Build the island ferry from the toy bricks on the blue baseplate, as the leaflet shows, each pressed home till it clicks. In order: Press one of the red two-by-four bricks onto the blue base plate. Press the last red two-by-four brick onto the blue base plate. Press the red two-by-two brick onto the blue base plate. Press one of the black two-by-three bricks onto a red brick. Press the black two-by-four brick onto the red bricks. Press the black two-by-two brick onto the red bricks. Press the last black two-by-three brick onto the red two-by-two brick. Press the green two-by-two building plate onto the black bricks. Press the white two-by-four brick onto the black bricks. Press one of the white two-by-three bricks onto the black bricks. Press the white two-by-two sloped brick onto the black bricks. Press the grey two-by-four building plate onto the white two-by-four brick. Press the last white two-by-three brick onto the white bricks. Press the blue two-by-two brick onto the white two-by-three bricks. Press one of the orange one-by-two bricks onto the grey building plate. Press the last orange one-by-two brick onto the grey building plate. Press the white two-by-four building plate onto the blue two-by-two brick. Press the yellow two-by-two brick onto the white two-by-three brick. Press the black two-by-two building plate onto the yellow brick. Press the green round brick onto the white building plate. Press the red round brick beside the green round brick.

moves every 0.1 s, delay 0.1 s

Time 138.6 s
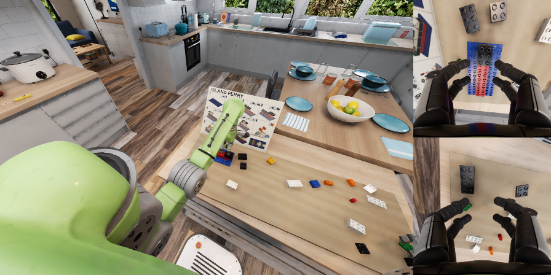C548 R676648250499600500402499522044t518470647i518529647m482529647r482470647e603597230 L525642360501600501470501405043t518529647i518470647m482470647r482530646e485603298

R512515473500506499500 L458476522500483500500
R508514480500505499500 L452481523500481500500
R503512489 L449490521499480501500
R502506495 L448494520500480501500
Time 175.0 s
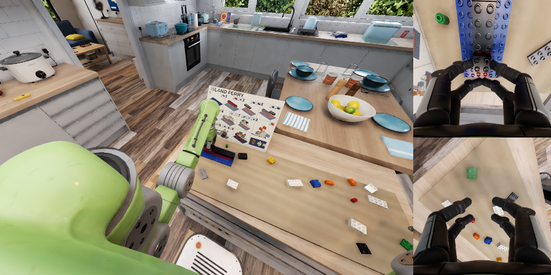C548 R674631266500600500416500445036t518474646i518526647m482526647r482474647e605588238 L504653367500600500460500408025t518519646i518478646m482495642r482506642e477609297

L502500498
hold
L500500499
hold
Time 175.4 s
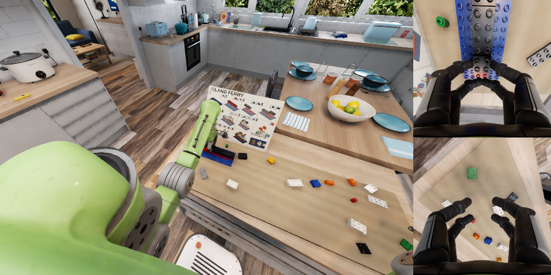C548 R674631266500600500416500445036t518474646i518526647m482526647r482474647e605588238 L505653367500600500460500408025t518519646i518478646m482495642r482506642e477609297

L499500499
L499500499
L499501499
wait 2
L499500499
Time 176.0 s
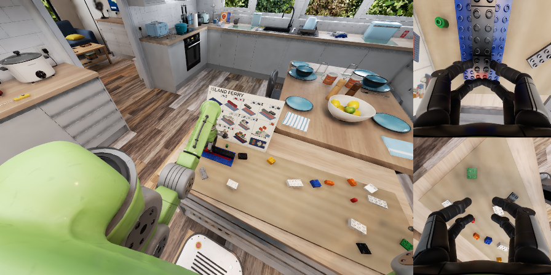C548 R674631266500600500416500445036t518474646i518526647m482526647r482474647e605588238 L505654367500600500460500408025t518519646i518478646m482495642r482506642e477610297

hold
hold
L499501500
hold
L499502500
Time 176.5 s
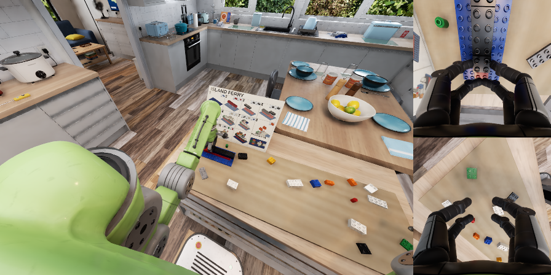C548 R674631266500600500416500445036t518474646i518526647m482526647r482474647e605588238 L505654367500600500460500408025t518519646i518478646m482495642r482506642e477610297

L499504499
L499506499
L499510499t500479491i500531486m500515492r500485492
L499512499
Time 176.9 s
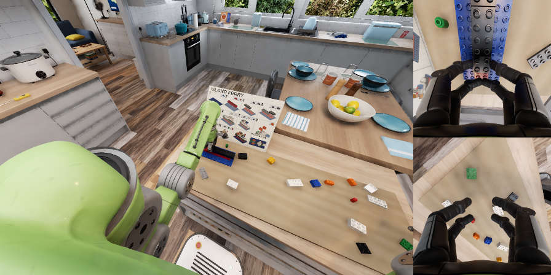C548 R674631266500600500416500445036t518474646i518526647m482526647r482474647e605588239 L506654367500600501460501408025t518519646i518478646m482495642r482506642e477610297

L499513499i499532485m500516491r500484491
L499512499
Lt500477490i500533485m500517490r500483490
Lt500476490i500534484m500518489r500482489
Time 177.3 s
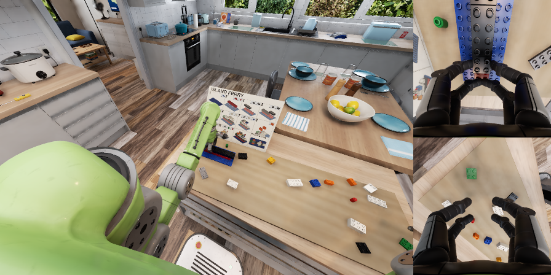C548 R674631267500600500416500445036t518474646i518526647m482526647r482474647e605588239 L506655368501600501460501408025t518519645i518479645m482495642r482506642e477611298

Li500535484m500519489r500481489
Lt501475489
hold
Lt500481493i500527489m500515492r500485492
L499508499t500493498i500510498m500505498r500495498
L499505499t500501500i500500501m500499500r500501500
L499503499t500501500i500499500m500499500r500501500
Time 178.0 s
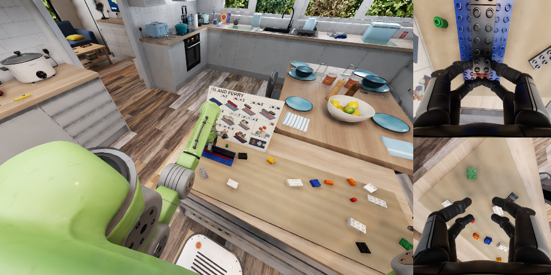C548 R675631267500600500416500445036t518474646i518526647m482526647r482474647e605588239 L506655368501600501460501408025t518520646i518478645m482495642r482506642e477611298

L499500499t500501500i500499500m500499500r500501500
Lt500501500i500498500m500498500r500502500
Lt500505500i500495500m500492501r500508501
Lt500510500i500491500m500482503r500517503
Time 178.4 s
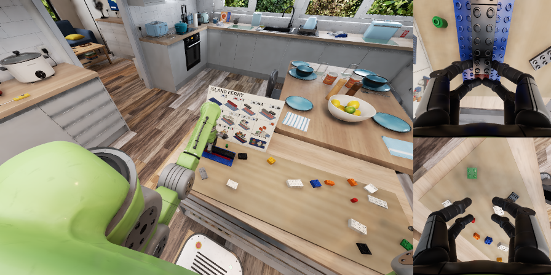C548 R674631266500600500416500445036t518474646i518526647m482526647r482474647e605588238 L505656366500600500460500408031t518523646i518476646m482492642r482508642e477610296

L498499499t500507500i500493500m500482503r500517503
Lt500502501i500497501m500486503r500513503
Li500501501r500508502
Li500502500m500496501
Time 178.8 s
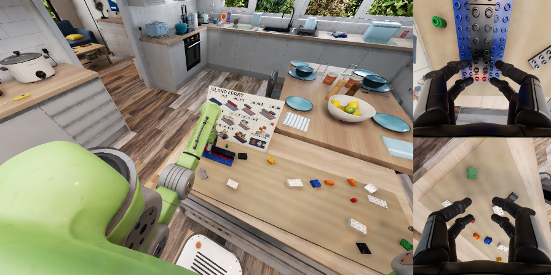C548 R674631266500600500416500445036t518474646i518526647m482526647r482474647e605588238 L505656367500600500460500408046t518531646i518468646m482474646r482525645e477610297

hold
L499499499
L499496499r500501500
L500493499
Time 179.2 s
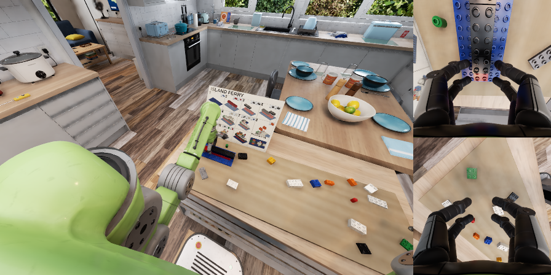C548 R674631266500600500416500445036t518474646i518526647m482526647r482474647e605588238 L505655366500600500460500408043t518530647i518470646m482471647r482529647e477610297

L502487499500499500500
L507482498
L514479497500497500500
L522478495500495500500
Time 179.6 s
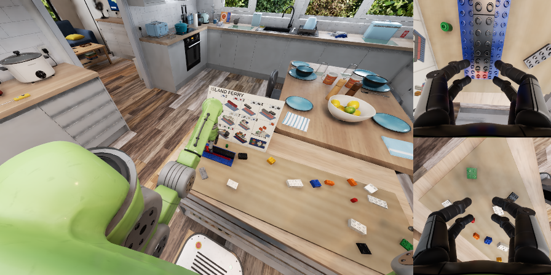C548 R674631266500600500416500445036t518474646i518526647m482526647r482474647e605588238 L509649366500600500462500407043t518530647i518470646m482471647r482530647e478606297

L532479493500493500500
L540482491500492500500
L547491489500491499500
L552500488500490499500
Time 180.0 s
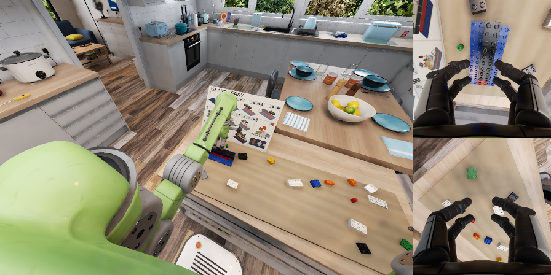C548 R674631266500600500416500445036t518474646i518526647m482526647r482474647e605588238 L522642363499600500471500404043t518530647i518470646m482471647r482530647e483600298

L551510488500489499500
L547515490500490499500
L539520491500492499500
L532520493500494499500
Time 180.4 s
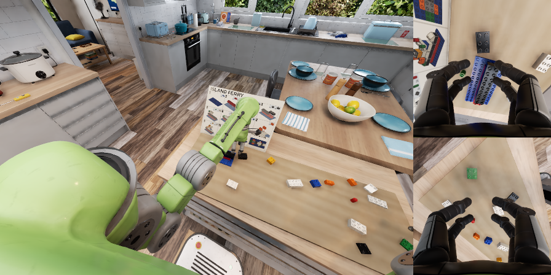C548 R674631266500600500416500445036t518474646i518526647m482526647r482474647e604588238 L544647358499600500486500401043t518530647i518470646m482471647r482530647e495598300

L522518494501495499500
L514514496501497499500
L506510498
L501505499
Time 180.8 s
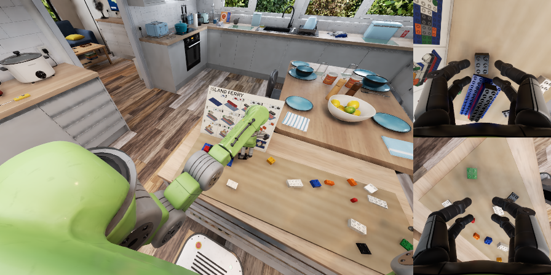C548 R674631266500600500416500445036t518474646i518526647m482526647r482474647e604588238 L552653357499600500491500400043t518530647i518470646m482471647r482530647e499599301

hold
L498500500
L498500500
hold
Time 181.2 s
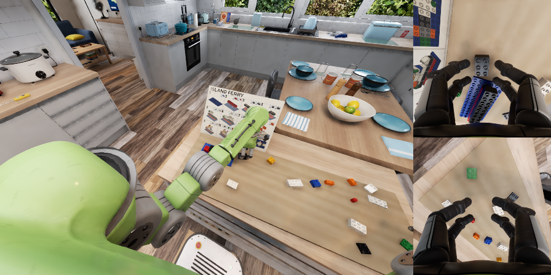C548 R674631266500600500416500445036t518474646i518526647m482526647r482474647e605588238 L552654357500600500491500400043t518530647i518470646m482471647r482530647e499600301

hold
L499502500500499500500
L499504500
L498507500
L498509500
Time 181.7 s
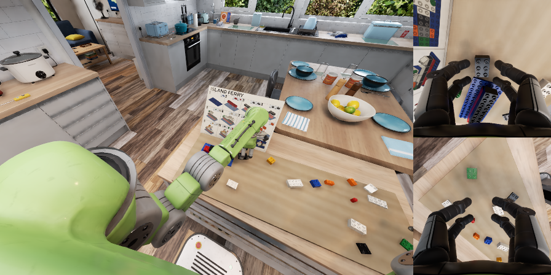C548 R674631266500600500416500445036t518474646i518526647m482526647r482474647e605588238 L552655357500600500492500400043t518530647i518470646m482471647r482530647e499600301

L498511499
L499510499t500496500i500502500m500503500r500497500
L499508499t500491500i500508500m500508500r500492500
L499506500t500488500i500512500m500512500r500488500
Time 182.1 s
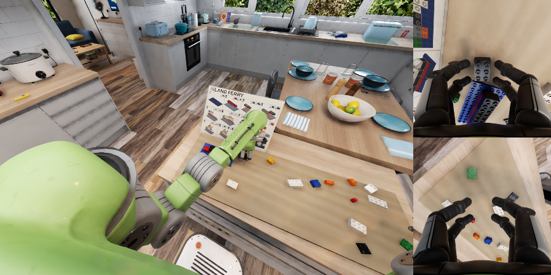C548 R674631266500600500416500445036t518474646i518526647m482526647r482474647e605588238 L552660357500600500492500400042t518529647i518471646m482471647r482529647e499602301

Lt500494500i500510500m500505500r500493500
Lt500499500i500499500m500499500r500498500
Lt500488496i500514495m500514495r500485495
Lt500479491i500527488m500528488r500473488
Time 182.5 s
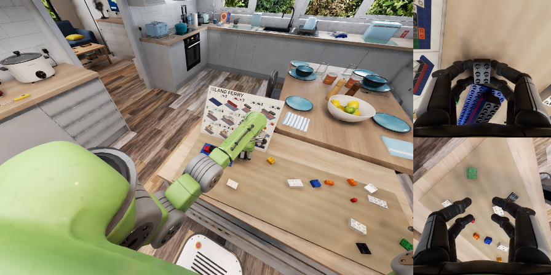C548 R674631266500600500416500445036t518474646i518526647m482526647r482474647e605588238 L552661357500600500492500400029t518521647i518477647m482477647r482522647e499603301

Lt500475488i500534484m500534484r500467484
Lt500477489i500532485m500532485r500469485
Lt500478490r500470486
hold
Lt500477490
hold
L498499499e501495501
L498496499
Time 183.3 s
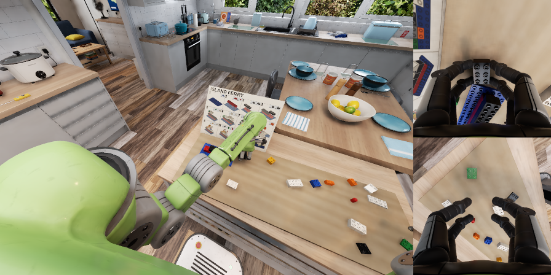C548 R674631266500600500416500445036t518474646i518526647m482526647r482474647e605588238 L552661357500600500492500400025t518519646i518478646m482479646r482520646e499603301

L498492499
L499486499
L498479500
L495473501500501500500
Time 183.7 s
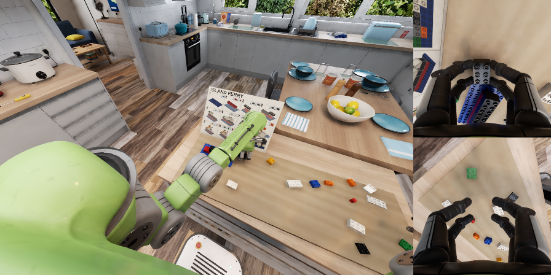C548 R674633266500600500416500445036t518474646i518526647m482526647r482474647e605589238 L552660357500600500492500400025t518519646i518478646m482479646r482520646e499602300

L490471502
L482471503500503500500
L473474505500504500500
L463480507500506500500
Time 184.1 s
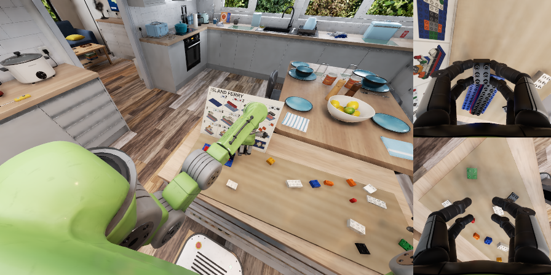C548 R674633266500600500416500445036t518474646i518526647m482526647r482474647e604589238 L548649358500600500490501401025t518519646i518478646m482479646r482520646e497597300

L455486510499508500500
L448493511499509501500
L443497513499510501500
L442501512500510501500
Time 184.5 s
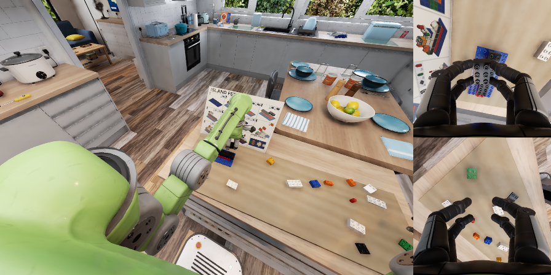C548 R674633266500600500416500445036t518474646i518526647m482526647r482474647e605589238 L529642362500600500478500403025t518519646i518478646m482479646r482520646e485596299

L445503512500510500500
L451507510500509500500
L458511509500507501500
L468515506500505501500
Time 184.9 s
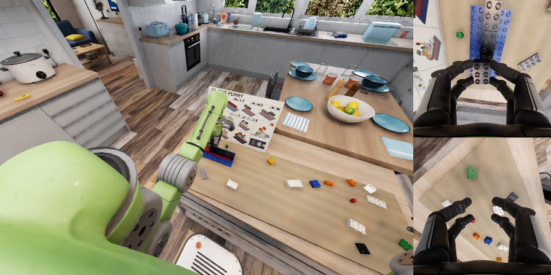C548 R674633266500600500416500445036t518474646i518526647m482526647r482474647e605589238 L510643367501600500466501406025t518519646i518478646m482479646r482520646e479598298

L477516504500504501500
L487516502
L493516501
L497512500
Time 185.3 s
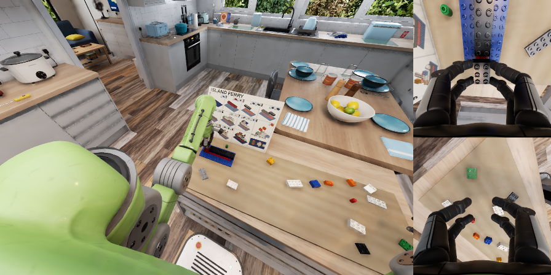C548 R674633266500600500416500445036t518474646i518526647m482526647r482474647e605589238 L500650369500600500461500408025t518519646i518478646m482479646r482520646e475603297

L499507499500500500500
L499503499
hold
hold
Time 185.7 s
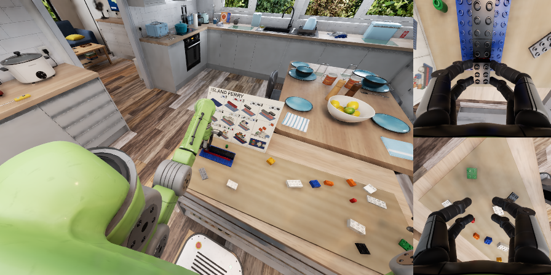C548 R674633266500600500416500445036t518474646i518526647m482526647r482474647e605589238 L500654369500600500460500408025t518519646i518478646m482479646r482520646e475605297

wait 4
L500500499500501500500
L501500499
L501501499500502500500
L501501499
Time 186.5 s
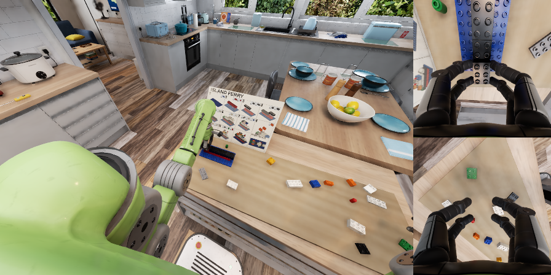C548 R674633266500600500416500445036t518474646i518526647m482526647r482474647e605589238 L500654369500600500459500409025t518519646i518478646m482479646r482520646e475605297

L501501499
L500501499500501500500
hold
L499500499
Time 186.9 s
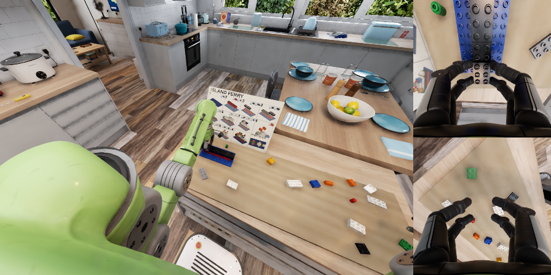C548 R674633266500600500416500445036t518474646i518526647m482526647r482474647e605589238 L501655369500600500458500409025t518519646i518478646m482479646r482520646e475605297

L499501499
hold
L499501499
Le500509501
L499501499
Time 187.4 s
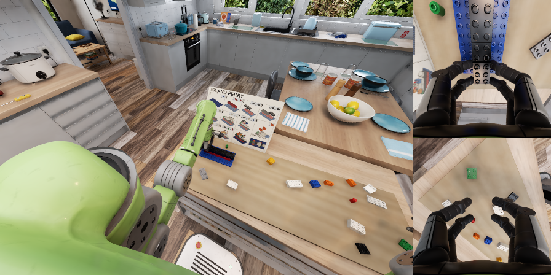C548 R674633266500600500416500445036t518474646i518526647m482526647r482474647e605589238 L501655369500600500458500409025t518519646i518478646m482479646r482520646e475606297

hold
L500500499
L500500500
L499500500
hold
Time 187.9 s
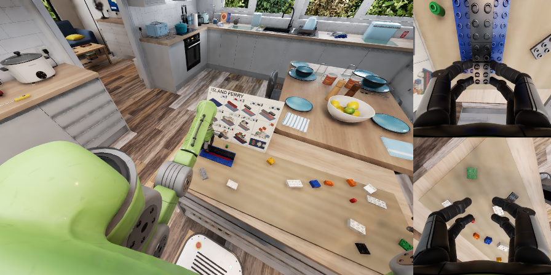C548 R674633266500600500416500445036t518474646i518526647m482526647r482474647e605589238 L501655369500600500458500409025t518519646i518478646m482479646r482520646e476607297

L498502500
L499503500
L499506499
L499509499
L499512499
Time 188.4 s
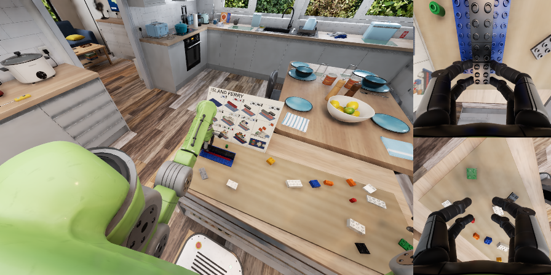C548 R674633266500600500416500445036t518474646i518526647m482526647r482474647e605589239 L501656369500600500458500409025t518519646i518478646m482479646r482520646e475607298

L499511500
L499512499i500533485m500532485r500469486
Lt500477489r500468485
hold
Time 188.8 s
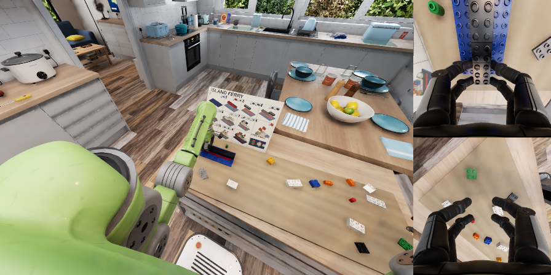C548 R674633267500600500416500445036t518474646i518526647m482526647r482474647e605589240 L501657370500600501458501409025t518519646i518478646m482479646r482520646e476608299

hold
Lt500475488i500535483m500534483r500466483
Lt500474488i500536482m500536482r500464482
L498511499t500479492i500529488m500529488r500472488
L498507499t500493498i500510497m500510497r500490497
L499504499t500501500i500500501m500500501r500500501
L499502499t500501500i500499500m500499500r500501500
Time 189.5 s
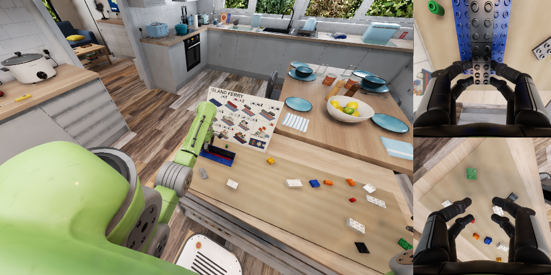C548 R674633267500600500416500445036t518474646i518526647m482526647r482474647e605589239 L501656370500600501458500409026t518520646i518478646m482479646r482521646e476607298

L498501499t500501500i500498500m500498500r500501500e500503500
L498500499t500502500i500498500m500498500r500501500e500503501
Lt500506500i500495500m500495500r500505500e500502501
L499498499t500507500i500494500m500494500r500507500
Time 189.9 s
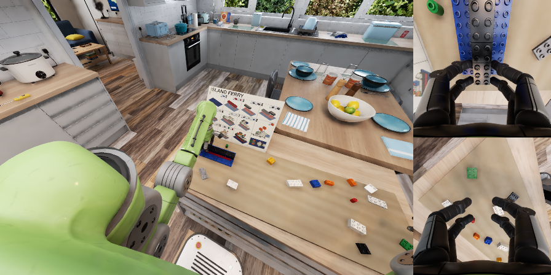C548 R674632266500600500416500445036t518474646i518526647m482526647r482474647e605588238 L501656369500600500458500409031t518523646i518475646m482476646r482523646e475607297

L499499499i500496500
Lr500503500
Lt500501500
hold
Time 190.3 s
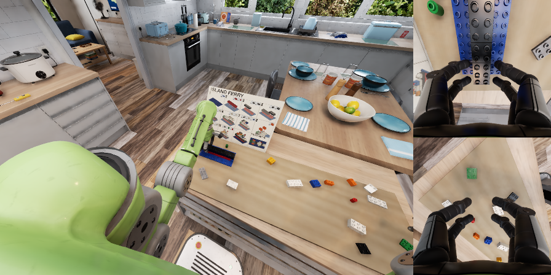C548 R674632266500600500416500445036t518474646i518526647m482526647r482474647e605588238 L501656369500600500458500409043t518530646i518471646m482471646r482530647e475607297

hold
R502501498 L499497499
R506505497500501500500 L498493500
R511510495500502500500 L495486501
R515515494500503499500 L492479503
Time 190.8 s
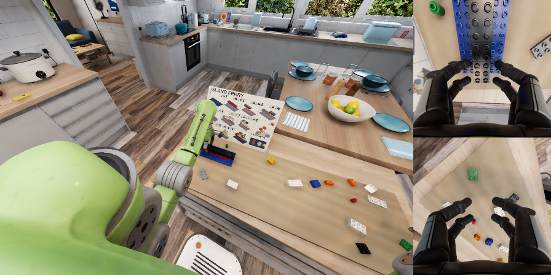C548 R676633266499600500416499446036t518474646i518526647m482526647r482474647e606589238 L501654369500600500458500409043t518530646i518471646m482471646r482530647e476607297

R517521493500503499500 L484473505
R517526493501503499500 L477469508
R515529494e512510499 L467468511
R513528495500502499500 L459470513
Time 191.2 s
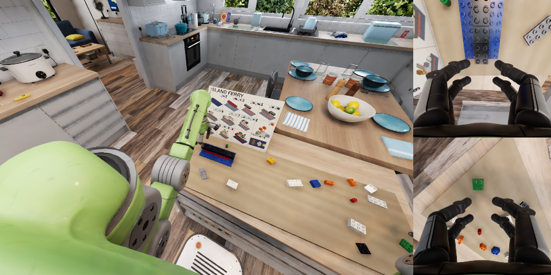C548 R684643263500600500414500449036t518474646i518526647m482526647r482474647e611593238 L494643372500600500458500409043t518530646i518471646m482470646r482530647e474601299

R507524497 L450475513
R502520498 L445483512
R500512499 L442490509
R499507499 L441495506
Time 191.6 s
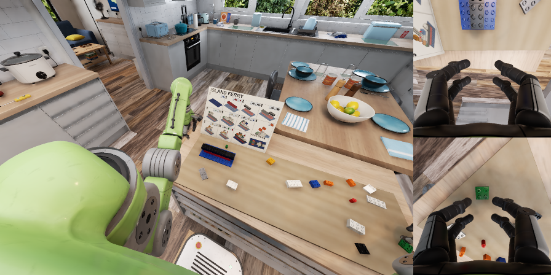C548 R687654262500600500413499451036t518474646i518526647m482526647r482474647e614597238 L473635377500600500458500409043t518530646i518471646m482470646r482530647e467595303

L441498501
R498500500 L441499497
L443500494
L446500492
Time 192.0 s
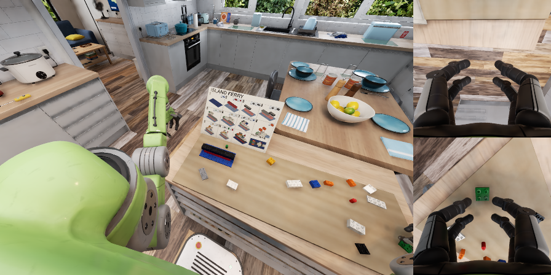C548 R687655262500600500413500450036t518474646i518526647m482526647r482474647e614598237 L450634377500600500458500409043t518530646i518471646m482470646r482530647e459594304

R499500499 L453500490
L462499490
L472500491
L480500493
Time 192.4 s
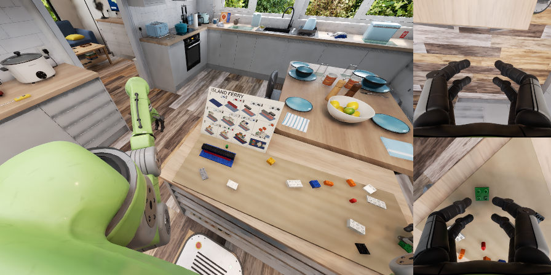C548 R687655262500600500413500451036t518474646i518526647m482526647r482474647e614599237 L432634374500600500458500409043t518530646i518471646m482470646r482530647e452595303

L488500495500500500500
hold
hold
L499500499
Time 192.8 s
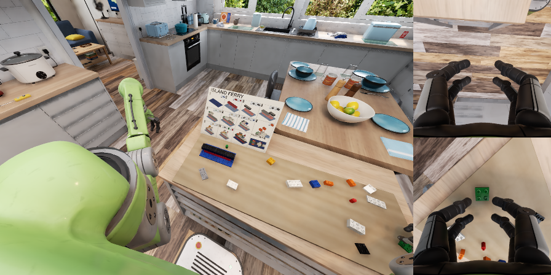C548 R687655262500600500413500450036t518474646i518526647m482526647r482474647e614599237 L428634373500600500457500409043t518530646i518471646m482470646r482530647e450595303

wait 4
R498499500
hold
R498499500
hold
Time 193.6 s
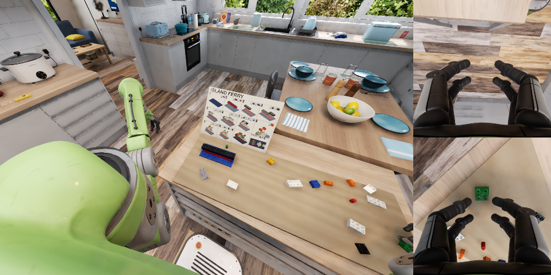C548 R687655262500600500413500450036t518474646i518526647m482526647r482474647e614599237 L428634373500600500458500409043t518530646i518471646m482470646r482530647e450595303

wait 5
R499500499t500504500i500495500m500494500r500505500
R500501498
R500504498501501500500t500504500i500495500r500505500
R500506498t500500501i500499500r500501500
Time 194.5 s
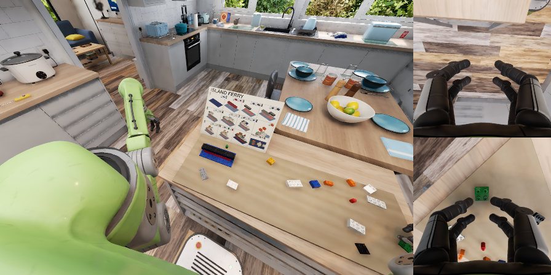C548 R687655262500600500413500451029t518478646i518522647m482521647r482478647e614599237 L428634373500600500458500409043t518530646i518471646m482470646r482530647e450595303

R499509498t500504499i500493498m500493498r500507498
R500510498t500502500i500498500m500499500r500502500
R499510499t500503499i500496499m500495499r500504499
R499509499t500507498i500491497m500490497r500509497
